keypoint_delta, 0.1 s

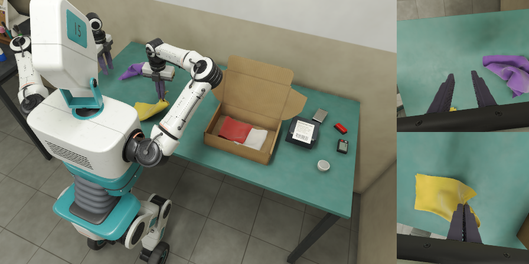R -165 885 936, -1 100 0, 97 1 -23, 3. L -454 890 1135, 0 100 0, 34 0 94, 39. Base. Camera 1018, 0 77 63, 100 -1 0

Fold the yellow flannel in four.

R488472500506500500497500502 L500500500 B500500500
